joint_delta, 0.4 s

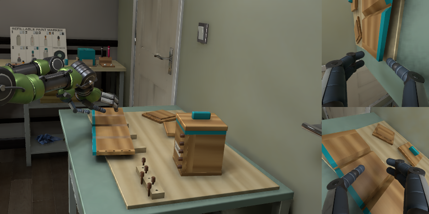R joints -38 24 68 29 -58 52, 627 227 894, 75 30 -59, 59 -70 40, 49, tips 0 -34 146, 12 33 146, -12 33 146. L joints 32 5 91 14 -81 -43, 589 414 856, 85 -16 -50, -49 9 -87, 50, tips 0 34 146, 12 -33 146, -12 -33 146. Torso joints 661. Base. Camera 312 -1055 1296, 37 89 -28, 93 -37 6

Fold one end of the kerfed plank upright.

R502535402525552458501t500500500i500500500m500500500 L476523467509517523501t500500500i500499500m500499500 B500500500
